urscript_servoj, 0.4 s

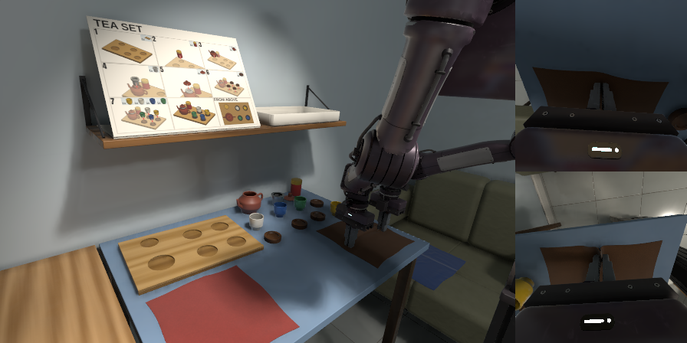R joints -15 15 -6 83 -29 -63 -53, 326 -245 14, 0 0 -100, -100 2 0, 5. L joints 10 0 -53 61 -20 -66 -20, 329 -51 14, 0 0 -100, 100 -2 0, 4. Torso joints 930. Base. Camera -109 695 502, 74 -59 -31, -61 -79 5
servoj([-0.2595, 0.2579, -0.1078, 1.4549, -0.5029, -1.1054, -0.9210]) # right
rq_move(243) # right
servoj([0.1800, -0.0038, -0.9291, 1.0717, -0.3464, -1.1593, -0.3448]) # left
rq_move(246) # left
set_torso([0.930])
set_base([0.000, 0.000, 0.0000])

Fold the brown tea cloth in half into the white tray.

servoj([-0.2576, 0.2586, -0.1091, 1.4491, -0.5002, -1.1020, -0.9218]) # right
rq_move(240) # right
servoj([0.1813, -0.0049, -0.9290, 1.0659, -0.3458, -1.1564, -0.3461]) # left
rq_move(255) # left
